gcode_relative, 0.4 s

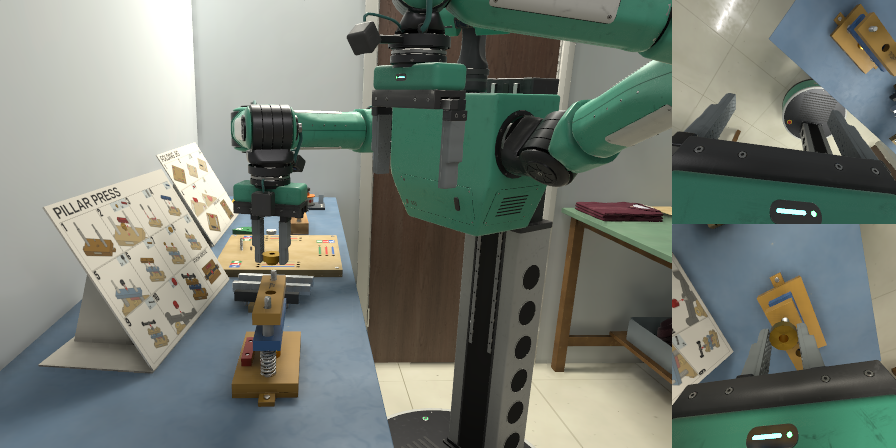R 597 105 175, -1 -1 -100, -71 70 0, 31. L 539 375 348, 0 0 -100, 0 -100 0, 110. Base. Camera 941 837 431, -52 -82 -24, -84 54 2

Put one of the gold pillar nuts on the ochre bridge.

T1 G91 G1 X-1.1 Y1.7 Z-10.3 A0.3 B0.4 C0.0 S0.0
